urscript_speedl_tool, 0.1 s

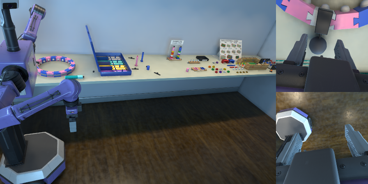R -235 687 672, 0 100 0, 32 0 -95, 94. L -904 844 1602, -1 100 0, 16 0 -99, 60. Base. Camera 937, 8 56 82, 99 -14 0

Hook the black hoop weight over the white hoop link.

speedl(in_tool([0.000, 0.000, 0.000, 0.00, 0.00, 0.00]), a=5) # right
rq_move(0) # right
speedl(in_tool([0.026, 0.076, -0.190, 0.00, 0.00, 0.00]), a=5) # left
rq_move(93) # left
set_base([0.000, 0.000, 0.00])
